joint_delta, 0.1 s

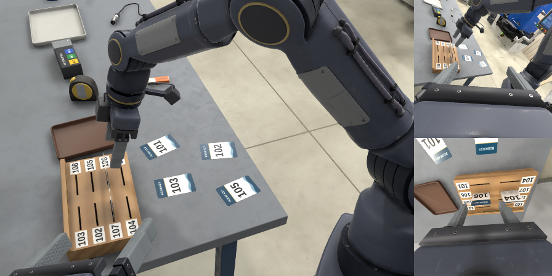R joints -25 49 -54 85 41 48 -67, 584 -259 128, 25 14 -96, -49 87 0, 70. L joints 3 25 2 102 54 71 85, 446 42 303, -4 -94 -33, -91 -10 41, 110. Torso joints 517. Camera 270 283 719, 16 -71 -68, -97 -23 1

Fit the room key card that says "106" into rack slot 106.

R430441449575480504498500 L500500500500500499499500
